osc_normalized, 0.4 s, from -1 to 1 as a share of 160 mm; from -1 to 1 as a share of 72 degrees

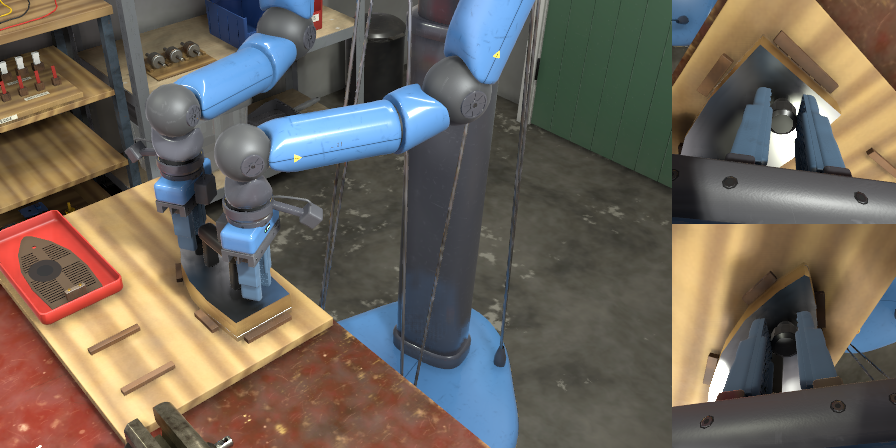R 421 -178 866, 0 0 -100, -97 -25 0, 24. L 458 -22 865, 0 1 -100, 97 25 0, 24. Base. Camera 1129 570 1623, -67 -45 -59, -55 84 -1

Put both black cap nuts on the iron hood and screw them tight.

[-0.041, 0.009, -0.002, -0.005, -0.002, -0.637, 0.68, 0.043, -0.009, -0.001, 0.000, 0.001, -0.640, 0.68, 0.000, 0.000, 0.000]
